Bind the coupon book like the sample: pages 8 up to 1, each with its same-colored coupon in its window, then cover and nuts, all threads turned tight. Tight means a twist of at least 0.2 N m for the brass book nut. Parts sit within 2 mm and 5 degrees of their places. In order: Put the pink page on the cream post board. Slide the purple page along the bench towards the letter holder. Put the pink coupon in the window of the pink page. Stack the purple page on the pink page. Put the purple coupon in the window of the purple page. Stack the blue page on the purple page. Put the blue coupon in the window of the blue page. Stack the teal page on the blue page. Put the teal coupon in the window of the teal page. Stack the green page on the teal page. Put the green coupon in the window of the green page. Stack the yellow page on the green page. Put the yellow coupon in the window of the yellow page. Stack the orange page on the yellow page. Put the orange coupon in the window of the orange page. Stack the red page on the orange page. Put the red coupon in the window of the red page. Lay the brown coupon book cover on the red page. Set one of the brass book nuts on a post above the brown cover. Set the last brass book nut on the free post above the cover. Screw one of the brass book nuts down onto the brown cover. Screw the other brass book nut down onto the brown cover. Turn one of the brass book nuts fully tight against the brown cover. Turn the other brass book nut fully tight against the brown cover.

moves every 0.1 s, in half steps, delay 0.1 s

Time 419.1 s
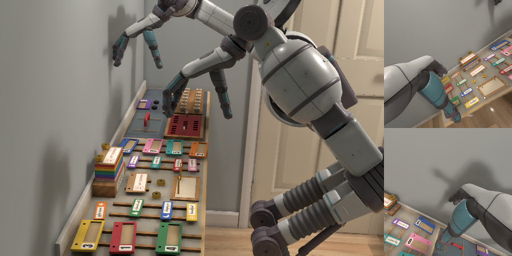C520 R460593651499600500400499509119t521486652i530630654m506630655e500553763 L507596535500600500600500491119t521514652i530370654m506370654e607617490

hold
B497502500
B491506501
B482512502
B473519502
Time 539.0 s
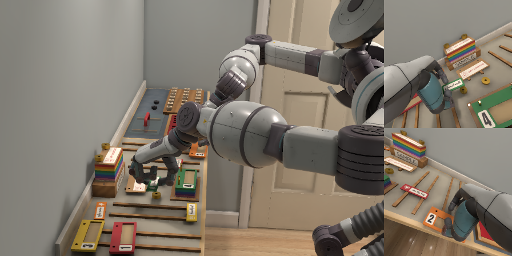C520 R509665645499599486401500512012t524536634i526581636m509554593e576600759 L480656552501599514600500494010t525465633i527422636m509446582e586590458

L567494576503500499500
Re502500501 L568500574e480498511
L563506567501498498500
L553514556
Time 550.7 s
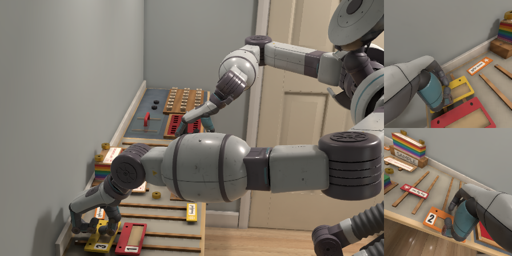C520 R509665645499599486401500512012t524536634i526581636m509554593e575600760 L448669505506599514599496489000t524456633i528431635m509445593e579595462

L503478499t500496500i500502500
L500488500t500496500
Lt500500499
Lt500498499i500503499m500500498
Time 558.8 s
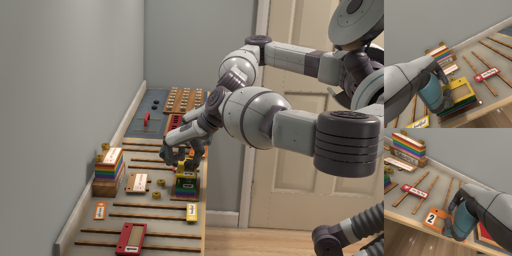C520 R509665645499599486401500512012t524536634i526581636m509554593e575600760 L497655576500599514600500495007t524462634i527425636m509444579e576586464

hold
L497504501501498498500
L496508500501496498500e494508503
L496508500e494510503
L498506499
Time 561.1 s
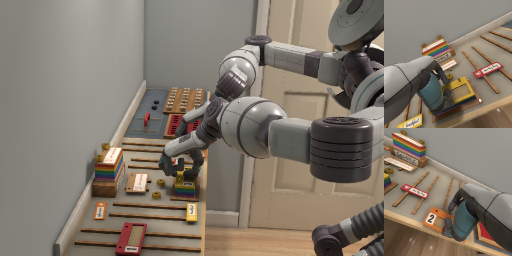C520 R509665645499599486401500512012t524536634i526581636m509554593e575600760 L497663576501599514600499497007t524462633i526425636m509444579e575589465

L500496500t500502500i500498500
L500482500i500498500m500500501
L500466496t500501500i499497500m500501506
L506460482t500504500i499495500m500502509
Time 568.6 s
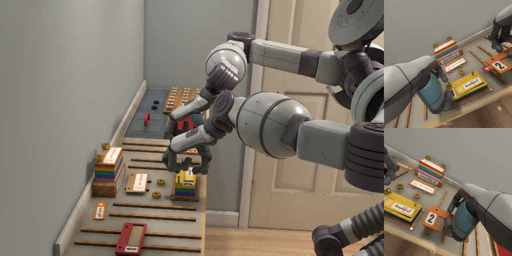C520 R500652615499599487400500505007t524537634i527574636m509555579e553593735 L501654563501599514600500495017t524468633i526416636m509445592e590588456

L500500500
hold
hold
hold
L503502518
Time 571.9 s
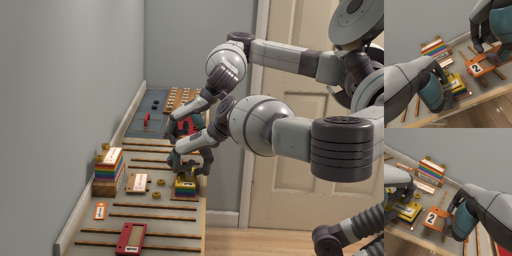C520 R500652615499599487400500505007t524537634i527574636m509556578e553593735 L504663579500599514600500498012t524465633i526420635m509446592e575589465

Lt500503500i500501500
L498500499500502500500t500501499i500502499m500500498
L499500497500504500500t500500499m500501496
L500500496500506500500t500497499i500503499
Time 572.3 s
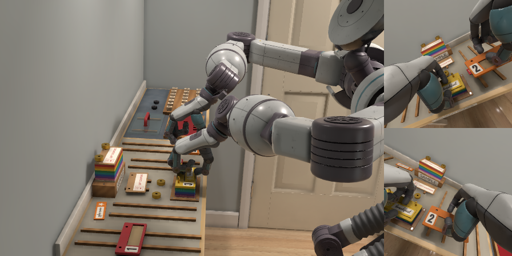C520 R500652615499599487400500505007t524537634i527574636m509556578e553593735 L504663579500599514600500498011t524465633i526422635m509446592e575589465

L500500496m500500496
L498500499500502500500t500498501i500502501m500499504
Lt500496501
hold
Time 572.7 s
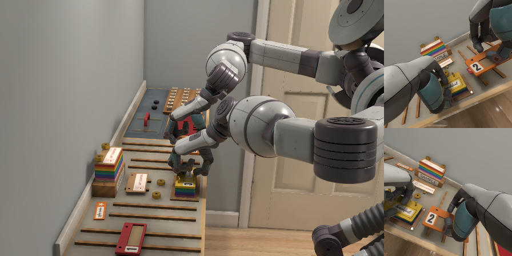C520 R500652615499599487400500505007t524537634i527574636m509556578e553593735 L504663579501599514600500495007t524463632i527425635m509446588e576589464

L500500500t501500500i500501500
Lt500502500i500499500
Lt500505500i499495500
Lt500506500i499492500
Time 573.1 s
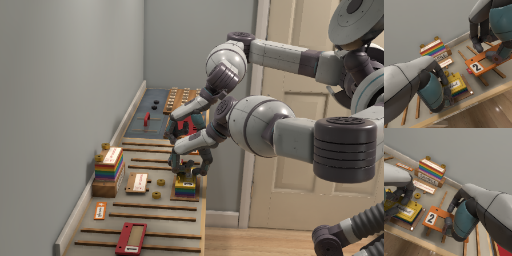C520 R500652615499599487400500505007t524537634i527574636m509556578e553593735 L504663579501599514600500495006t524462633i527425636m509445593e576589464

Lt500506500i499492500
L500488500
L499470497
L498462483
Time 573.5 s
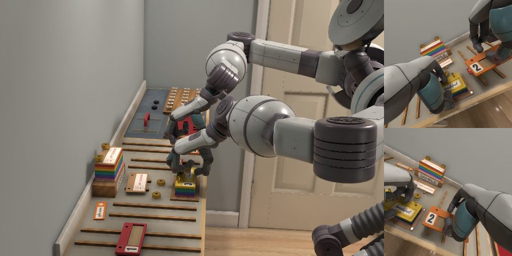C520 R500652615499599487400500505007t524537634i527574636m509556578e553593735 L504662579501599514600500495016t524467633i525417636m509445593e576588464

L495464460
L492478442
L490492434
L493498445e544516472
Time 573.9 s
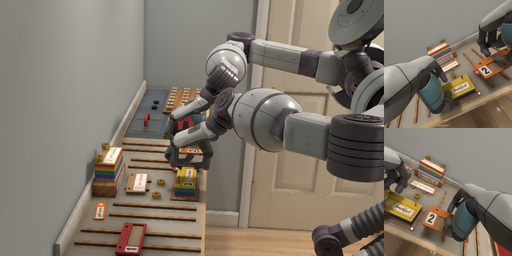C520 R500652615499599486400500505007t524537634i527574636m509556578e553593735 L503655571501599514600500495017t524468633i525416636m509445593e583586460

L494496462
L497498482
L499500495
hold
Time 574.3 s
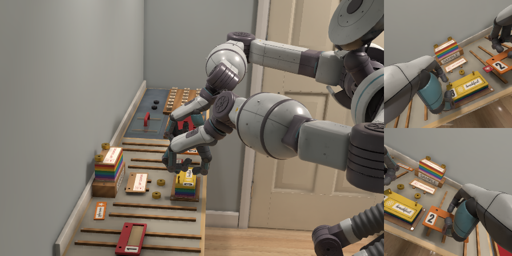C520 R500652615499599487400500505007t524537634i527574636m509556578e553593735 L501654562501599514600500495017t524468633i525416636m509445593e590588456

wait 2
L500500500i500499501
Lt500504505i498493508
Lt500518517i497478517
Lt500534520i497463517
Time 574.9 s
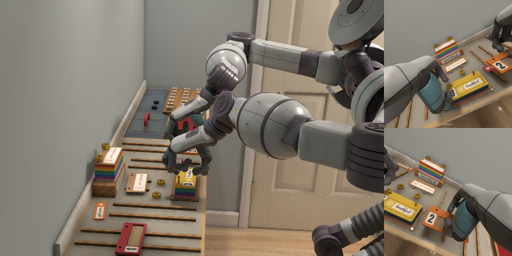C520 R500652615499599487400500505007t524537634i527574636m509556578e553593735 L501654562501599514600500495026t524473639i523407645m509445593e590588456

Lt501536514i498467510
Lt499528504i500477500
Lt497514499
Lt497507498
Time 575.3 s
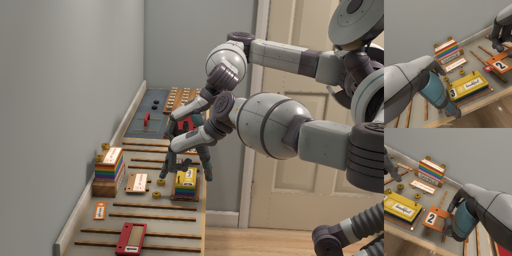C520 R500652615499599487400500505007t524537634i527574636m509556578e553593735 L501654562501599514600500495079t524509653i522374654m509445593e590588456

hold
hold
L497486498502488501500t499492501i499503501
L493474496503476499500t499488501i499507501
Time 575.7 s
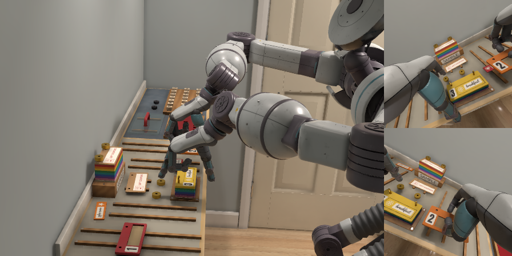C520 R500652615499599487400500505007t524537634i527574636m509556578e553593735 L501654562501599514600500496085t522514652i522372653m509445593e590588456

L478474490503462499500t500486501i500510501
L464484482504450500500t500488500i500510500
L456494479505440503500t500494500i500510500e457492526
L458500480505436503500t500494500i500505500e449496533
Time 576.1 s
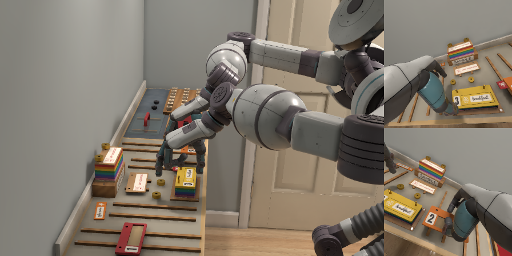C520 R500652615499599487400500505007t524537634i527574636m509556578e553593735 L494649559494598517594500533061t521496653i521385654m509445593e584585459

L460504481505436503500t500496500i500506500e446492538
L462506482504434505500t500494500i500502500m500500499e441494542
L462506482501434505500t500493500i500505500m500500496
R499496497 L462506485501434505500t500499500i500502500m499500500
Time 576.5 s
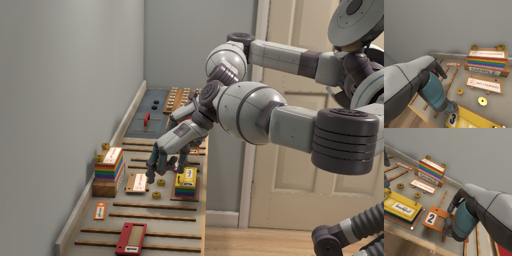C520 R500651615499599487400500505007t524537634i527574636m509556578e553593735 L485650555483597516568500573053t521491653i521390654m509445592e572584468

R500504484 L463514483501434505500t500502500
R497498466 L461512484501434505500m500500502e436502555
R495498441 L457514482500436504500e437512561
R494498423500502500500e459496427 L451514481499436506500
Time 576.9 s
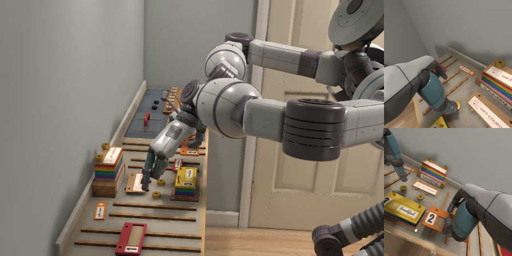C520 R500652610499599486400500505007t524537634i527574636m509556578e551593731 L478652552474596509531500595053t522492653i521392654m508445593e563584476

R495498409e455496414 L438516475499444506500
R494498404499504502500e457498410 L427518471500456504500
R494502406e462500406 L419524464499474502500
R493500413499502502500e469500417 L415522462
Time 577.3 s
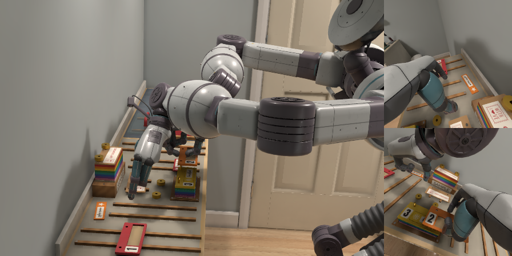C520 R499651590499599486400500507007t524537634i527574636m509556578e541593714 L464656545470595498494500600053t522492653i521392654m509445593e552586488

R496500431e478500434 L427518467
R500502449e485502450 L445516475
R498504471e492504470 L463508483
R499510486e496508484 L477506491
